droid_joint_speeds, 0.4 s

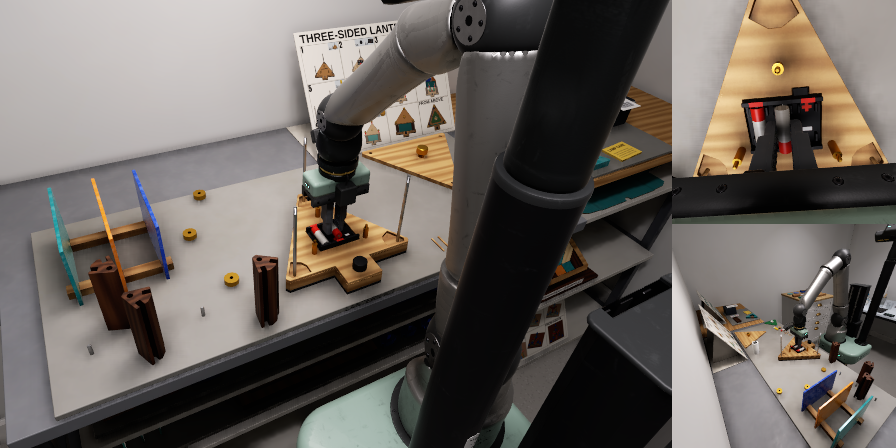R joints 13 9 13 127 -3 44 2, 412 -7 65, 0 0 -100, 0 -100 0, 13. Torso joints 462. Base. Camera -210 366 660, 66 -40 -63, -48 -88 6

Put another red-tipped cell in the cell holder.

[-0.01, 0.05, -0.01, 0.02, -0.02, -0.07, 0.02, 0.92, 0.000, 0.000, 0.000, 0.000]
